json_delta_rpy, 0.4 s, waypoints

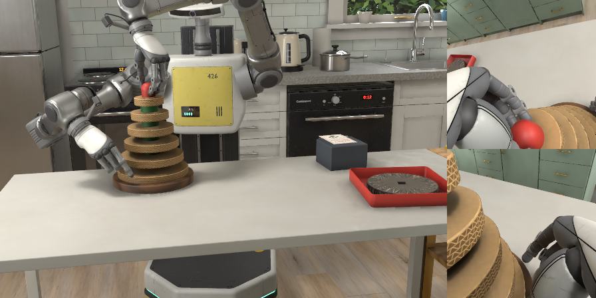R 633 -161 841, -32 47 -82, 85 53 -2, 51, tips 11 5 134, 16 97 135, 7 47 80, -11 43 71. L 565 -97 1050, -15 -16 -98, -58 -78 22, 30, tips 15 -27 134, 25 -73 135, 7 -74 134, -11 -43 67. Base. Camera 1947 223 1240, -96 -8 -25, -8 100 -2

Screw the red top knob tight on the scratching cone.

{"right": {"position": {"x": 0.2, "y": 0.1, "z": -4.3}, "rotation": {"roll": 0.3, "pitch": -0.5, "yaw": 0.1}, "grip": 0.50, "thumb": {"thumb_x": 0.0, "thumb_y": -1.3, "thumb_z": -0.1}, "middle": {"middle_x": 0.0, "middle_y": 0.0, "middle_z": 0.1}, "ring": {"ring_x": 0.0, "ring_y": -0.2, "ring_z": 0.0}}, "left": {"position": {"x": 1.0, "y": -1.9, "z": 0.2}, "rotation": {"roll": -0.7, "pitch": 0.1, "yaw": -49.6}, "grip": 0.15, "thumb": {"thumb_x": 1.4, "thumb_y": -23.2, "thumb_z": -6.4}, "index": {"index_x": -1.0, "index_y": 11.2, "index_z": -2.4}, "middle": {"middle_x": -0.4, "middle_y": 11.2, "middle_z": -3.4}, "ring": {"ring_x": 0.0, "ring_y": -1.1, "ring_z": -5.0}}, "base": {"forward": -0.1, "left": 0.1, "turn_left": 0.0}}
